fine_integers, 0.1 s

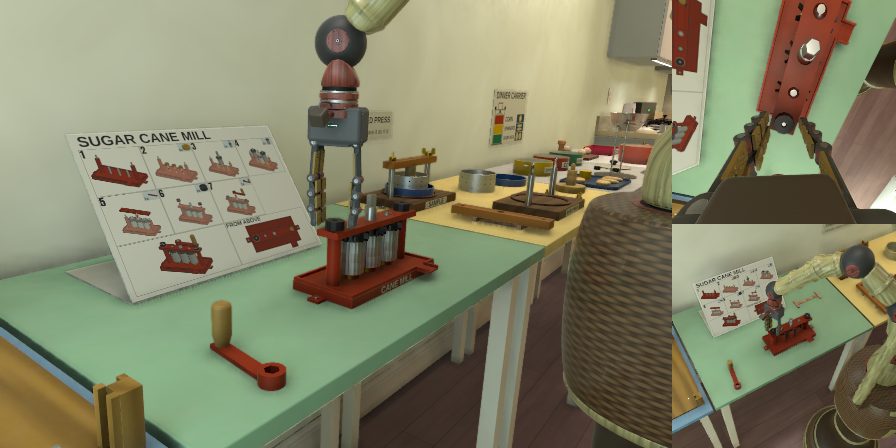R 499 334 147, 0 0 -100, -92 -40 0, 48. Base. Camera -101 991 355, 65 -72 -25, -73 -68 3
49924,33360,14710,26254,-17226,7,4789,0,0,0

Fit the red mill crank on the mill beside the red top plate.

49554,33981,16714,26538,-16758,-1,4789,6,-6,0
